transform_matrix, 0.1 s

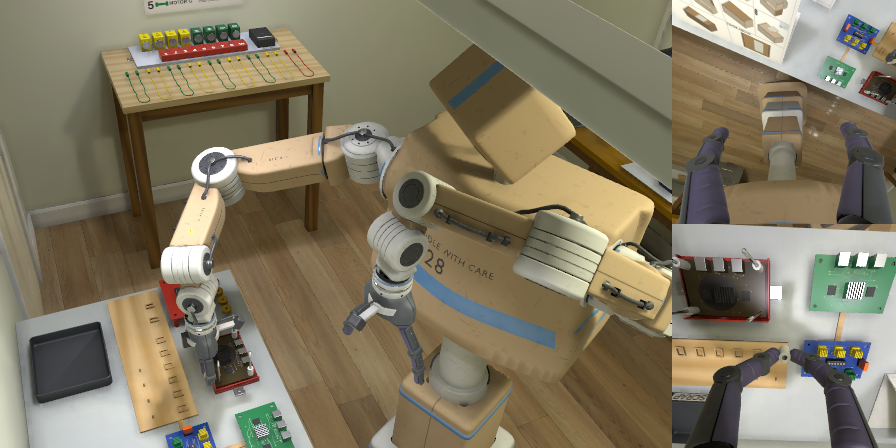R 369 -388 937, -1 0 -100, 42 91 -1, 9, tips 0 -12 146, 0 13 147. L 285 -20 1233, 0 0 -100, 0 -100 0, 126, tips 0 75 146, 0 -74 147. Base. Camera 925 390 2095, -60 -50 -62, -66 75 5
right matrix: -0.909 0.416 -0.008 0.369 0.416 0.909 -0.002 -0.388 0.007 -0.005 -1.000 0.937; gripper: 0.009; thumb: 0.000 -0.012 0.146; index: 0.000 0.013 0.147
left matrix: 1.000 0.000 -0.002 0.285 0.000 -1.000 0.002 -0.020 -0.002 -0.002 -1.000 1.233; gripper: 0.126; thumb: 0.000 0.075 0.146; index: 0.000 -0.074 0.147
base: 0.000 0.000 0.000

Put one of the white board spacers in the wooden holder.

right matrix: -0.909 0.416 -0.004 0.372 0.416 0.909 -0.005 -0.387 0.002 -0.006 -1.000 0.897; gripper: 0.000; thumb: 0.000 -0.005 0.143; index: 0.000 0.003 0.142
left matrix: 1.000 0.000 -0.001 0.284 0.000 -1.000 0.002 -0.021 -0.001 -0.002 -1.000 1.233
